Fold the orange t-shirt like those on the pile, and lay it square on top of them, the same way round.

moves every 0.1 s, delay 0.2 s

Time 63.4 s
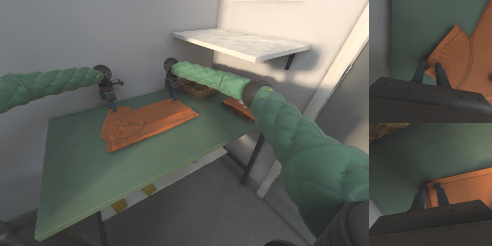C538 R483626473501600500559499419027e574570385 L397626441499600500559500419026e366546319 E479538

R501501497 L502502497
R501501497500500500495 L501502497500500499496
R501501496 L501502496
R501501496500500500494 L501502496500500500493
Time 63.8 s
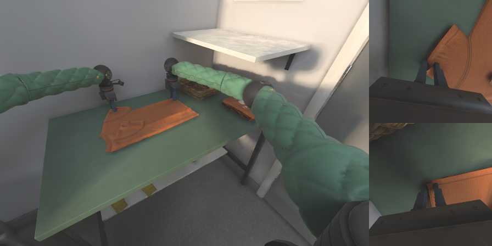C538 R483626472501600500559499419018e575570385 L397626440499600500559500419017e365545319 E479538

R501501496500500500494 L502502496500500500493
R502501496 L502502496
hold
hold
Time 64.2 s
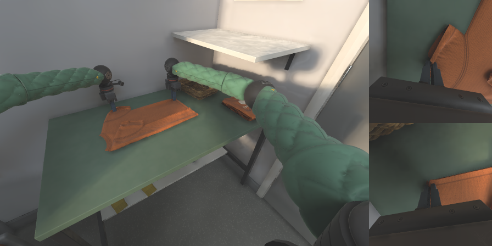C538 R484626471500600500559500419005e577570384 L398626439500600500559500419005e364545318 E479538

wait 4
R500499498501500500500 L501497497500500501500
R500496497502500501500 L501492496501500501500
R501495497502500502500 L502488495502500501500
R501494497502500502500 L502485494503500502500
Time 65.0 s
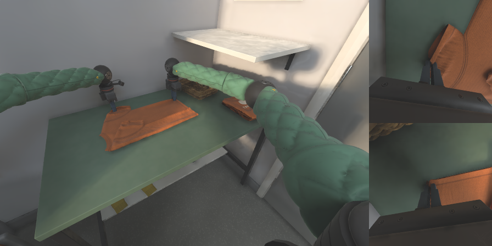C539 R484626471500600500559500419005e578570384 L399626439499600500559500419005e364545318 E479538

R500494497503500502500 L503484494503500502500
R500494497503500502500 L503484494503500502500
R501494497503500502500 L503486494502500502500
R501494497503500502500 L504485493502500502500e504494502
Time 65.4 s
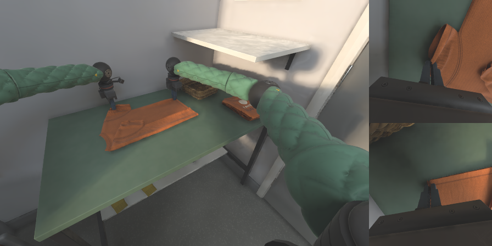C539 R485624470497600504559505419005e582570383 L400620437497600504559505419005e362540315 E479538

R502494497503500502500 L505484492503500502500
R501493495503500502500 L505483491504500502500
R502492495503500502500 L506483490504500502500
R502492496504500503500 L507482489503500502500
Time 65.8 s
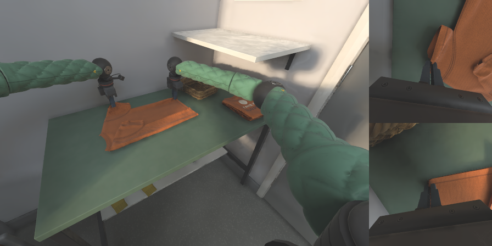C539 R485622469494600508558510419005e586570382 L401614434494599508559510420005e359534312 E479538

R502493496504500503500 L507484487503500502500
R502494495504500503500 L508484487504500503500
R502493494504500503500 L509485486504500503500
R503493494504500503500 L510485485504500503500
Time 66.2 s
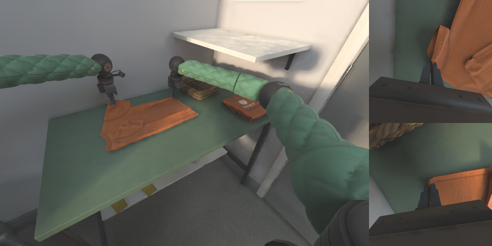C539 R486620468490599514558517420005e591570381 L404607430490599513558516420005e356529309 E479538

R504494494504500503500 L510486484504500503500
R504494494504500503500 L511488483504500503500
R503495493504500503500 L511489482504500502500
R503495493504500503500 L512491481504500502500e500493498
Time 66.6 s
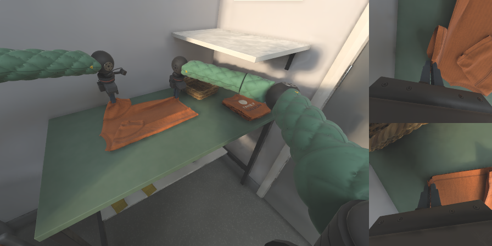C539 R488618466486597520557524421005e598570379 L409602424485597520557524422005e354523305 E479538

R503496493504500503500 L512493482504500503500
R504496493504500503500 L513493481504500503500
R504497493504500503500 L512497481504500503500
R503497493505500503500 L512498481504500503500
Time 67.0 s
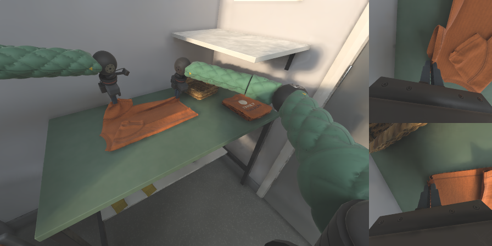C538 R489617463482595525556531423005e604571377 L414598417481595526556532423005e352517301 E479538

R504498493505500503500 L512500481504500503500
R504499493504500503500 L512502482504500503500
R503499494504500503500 L512504483504500503500
R503500494504500503500 L511506483504500503500e505500505
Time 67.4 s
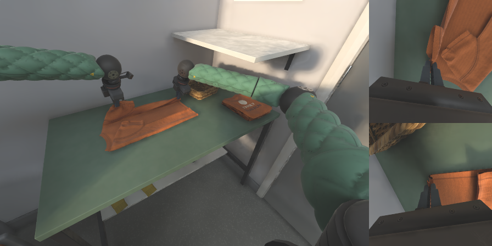C538 R491616461477592532554539425005e610572374 L420598409477592532554539426005e351514299 E479538

R503501493504500503500 L511508483504500503500
R504501494504500503500 L510508484504500503500
R503501495504500503500 L509509486504500503500
R502501495504500503500 L508511487504500502500
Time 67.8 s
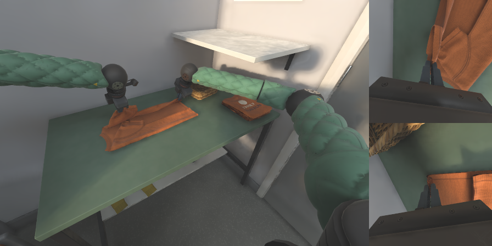C538 R493617459473589537552546428005e616574372 L425601402472589537552546428005e351512299 E479538

R502502495504500502500 L508512488503500502500
R502502496504500502500 L507512488503500503500
R501502495503500503500 L506512489504500503500
R501501496503500503500 L505512490504500502500
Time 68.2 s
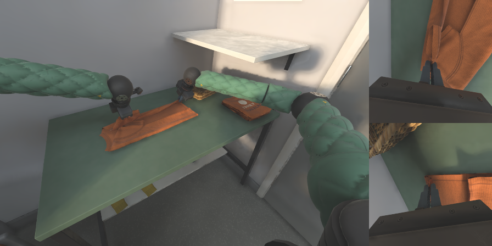C538 R494618457470585543550552431005e620576369 L429606397469585542550552431005e352514300 E479538

R502502496503500502500 L505512492503500502500e506508509
R501502497503500502500 L504512492503500502500e508507510
R501502497503500502500 L504511493503500502500
R500501497503500502500 L503511494502500502500
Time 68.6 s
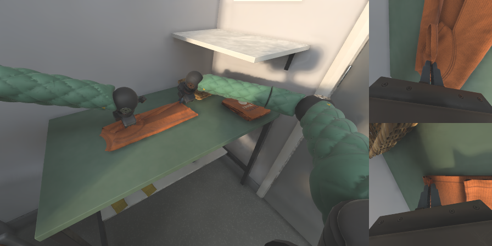C538 R495620456466582546548557434005e623577367 L431612393466582547548558434005e354515303 E479538

R500502498503500502500 L502511495502500502500
R500502498503500502500 L502509496503500502500
R501501498 L502508496
R501500498502500501500 L501507496502500501500
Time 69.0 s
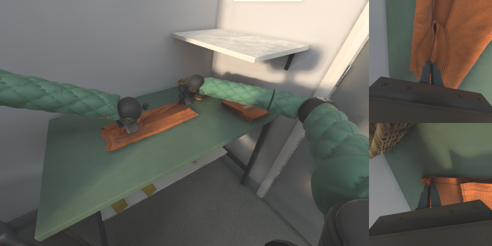C538 R495622455464579550546562436005e625579366 L433617391463579550546562436005e355518305 E479538

R500499498 L500504497
hold
hold
hold
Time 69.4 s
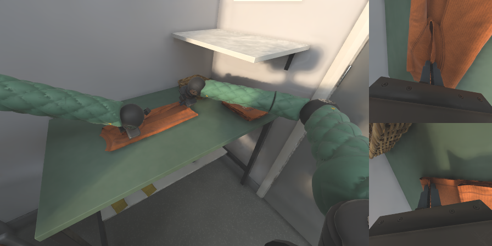C538 R495623455463577552545564438005e627580364 L434621389462577552545564438005e356520307 E479538

hold
hold
hold
L500499499
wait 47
R500498498 L502498496501500501500
R501498497 L504498493502500501500
R501498497 L504499493
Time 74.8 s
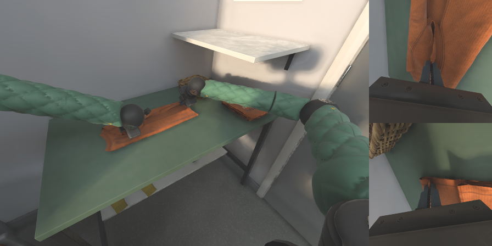C538 R495623455463577552545564438005e627580364 L434621389462576552545564438005e356520307 E479538

R501498497500500500509 L502499494500500500509
R500498498499500499500 L500498497
R499497499497500498517 L499496499499500499515
R498496500494500496500 L499495501498500498500
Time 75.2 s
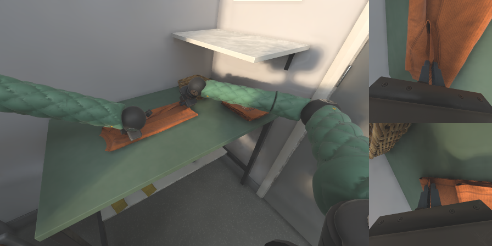C538 R496623454463577552545564438005e627580364 L435621387461576553544566439014e357520307 E479538

R498495500492500494507 L499495501497500497507
R498496500492500494500 L499496500496500497500
R499497499491500493500 L499496499494500496500e499501499
R501498498489500492500e479493513 L501498497493500495500e498502499
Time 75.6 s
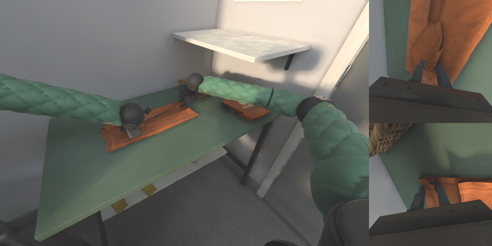C538 R496622454468584544549554432029e624578367 L435620388464579550546562436030e356520306 E479538

R502500496488500491500 L502499495492500494500
R503500493487500490500 L504500492489500492500
R505500490486500490500 L507500489487500490500
R506499490488500491500 L508500488488500491500
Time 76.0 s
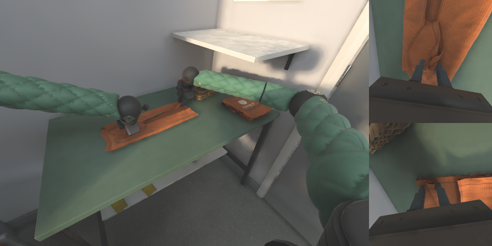C538 R496622453479593529555536424029e617574371 L436619387470587540551550430030e354519304 E479538

R507499489490500492500 L508500488489500492500
R507498489491500493500 L508500487490500493500
R507498489493500495500 L509500486491500493500e498509501
R507499488495500496500 L510500485492500494500
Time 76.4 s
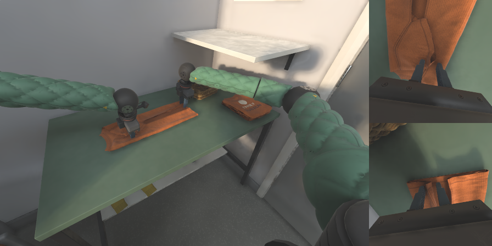C538 R499623449491599512558515420029e611571374 L439620382482596523556529423030e351522303 E479538

R509499487495500496500 L510500484493500494500
R509498487495500496500 L510500484493500495500
R508498487496500497500 L510499485493500495500
R507498488498500498500 L509498486494500496500
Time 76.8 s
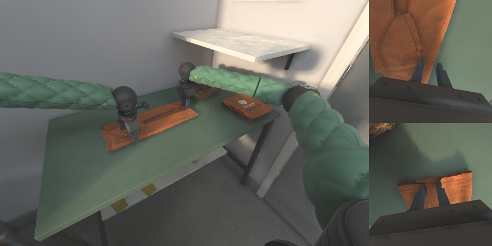C538 R503622445498600503559504419029e611570374 L444620376491599512558515420030e350524302 E479538

R507498489499500499500 L508498487495500497500
R506495489499500499500 L508495489496500497500
R506493490499500500505 L507491491497500497504
R506490490500500500500 L506487493498500498500
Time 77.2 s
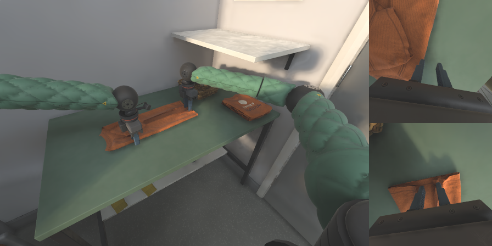C538 R506622440500600500559500419029e614570373 L448620370497600503559505419030e349526302 E479538

R505489491 L505486495498500498500
R503491495 L503490496e504497503
R500496498 L500496498e503500503
L500498499
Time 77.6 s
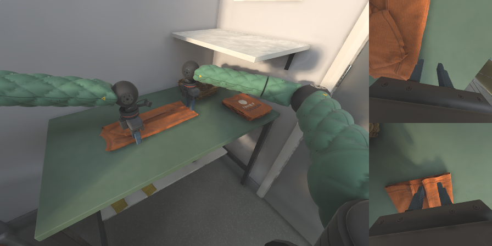C538 R509619436500600500559500419034e617569372 L451615368500600500559500419034e349526301 E479538

hold
hold
hold
L499498499
R496498499 L497499498 B500500498
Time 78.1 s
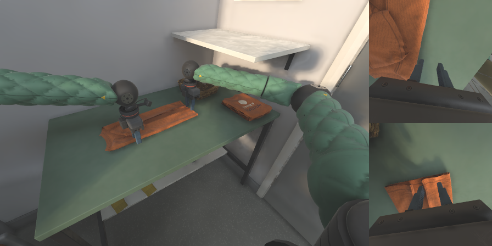C538 R509619436500600500559500419034e617569372 L451615368500600500559500419034e349524301 E479538

R490498499500499500500 L493499497500499500500 B500501494
R485498500500498500500 L490499496500498500500 B500502490
R482498500500497500500 L488498494500497500500 B500503487
R481498499500497500500 L488498494500497500500 B500503486
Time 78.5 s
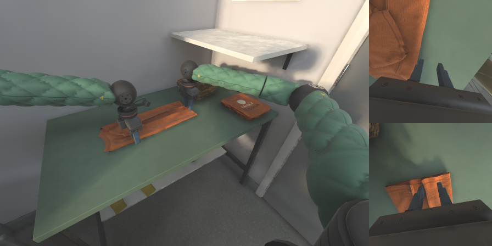C538 R506619436500600500560500420034e615569373 L449615367500600500560500420034e348525300 E479538

R481498499500497500500 L488499494500497500500 B500503486
R483498499 L490499494 B500503487
R488498499500498500500 L492499496500498500500 B500502490
R493498499 L496498497 B500501495
